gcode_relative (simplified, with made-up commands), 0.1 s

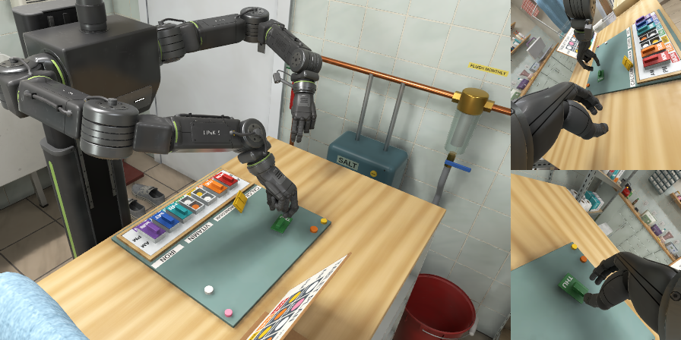R 586 73 68, -1 -1 -100, 98 17 -1, 23, tips 13 21 104, 19 57 105, 5 58 106, -9 34 55, -18 33 50. L 478 303 131, 0 -1 -100, -57 82 -1, 23, tips 12 -21 105, 20 -57 106, 6 -57 106, -8 -34 55, -19 -34 49. Base. Camera 967 -589 699, -47 68 -57, 80 60 5

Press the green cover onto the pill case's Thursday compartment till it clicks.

T1 G91 G1 X-0.1 Y0.4 Z-0.8 A0.0 B0.0 C0.0 S23.8
T2 G91 G1 X-0.5 Y0.7 Z-0.1 A0.0 B-0.1 C-0.3 S23.3
